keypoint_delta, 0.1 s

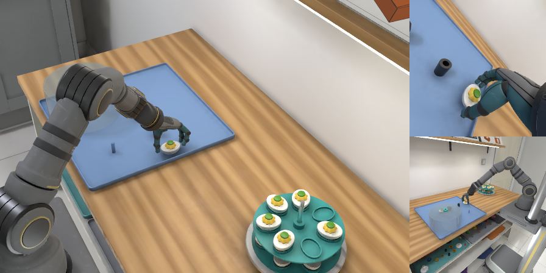R -91 990 1156, 0 100 0, 88 0 48, 61, tips 12 2 105, 20 76 105, 5 76 106. Base. Camera 1021, 0 64 77, 100 0 0

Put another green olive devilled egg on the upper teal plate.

R500506500496500498504500502t500500500i500500500m500500500
